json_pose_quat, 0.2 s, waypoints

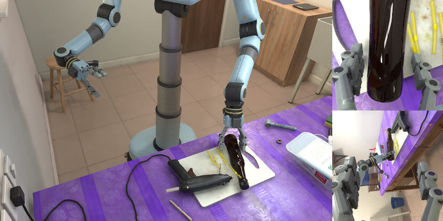R 494 -47 978, 13 96 -25, 13 -27 -95, 84. L 353 484 787, 32 22 -92, 54 -84 -2, 70. Camera 1115 600 1527, -69 -38 -61, -50 87 2
{"right": {"position": [0.494, -0.047, 0.978], "rotation": [0.606, -0.790, -0.012, -0.094], "gripper": 0.084}, "left": {"position": [0.353, 0.484, 0.787], "rotation": [0.063, -0.942, -0.273, -0.187], "gripper": 0.070}}

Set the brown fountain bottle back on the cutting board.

{"right": {"rotation": [0.604, -0.791, -0.019, -0.098]}, "left": {"position": [0.350, 0.482, 0.797], "rotation": [0.064, -0.942, -0.272, -0.185]}}
